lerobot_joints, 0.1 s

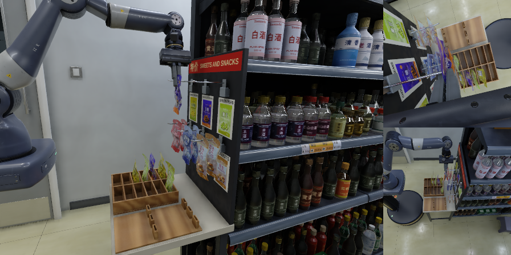R joints -5 40 49 -16 92 -86, 609 -13 1194, 0 -28 -96, -100 -1 0, 2. Torso joints 583. Camera 370 -758 1203, 37 90 -22, 93 -37 3
{"j1.pos": -5.1, "j2.pos": 40.4, "j3.pos": 48.8, "j4.pos": -16.3, "j5.pos": 92.0, "j6.pos": -85.6, "grip.pos": 2, "t1.pos": 582.6}

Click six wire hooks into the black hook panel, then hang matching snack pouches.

{"j1.pos": -5.1, "j2.pos": 41.4, "j3.pos": 47.7, "j4.pos": -16.4, "j5.pos": 92.2, "j6.pos": -85.7, "grip.pos": 0, "t1.pos": 582.6}
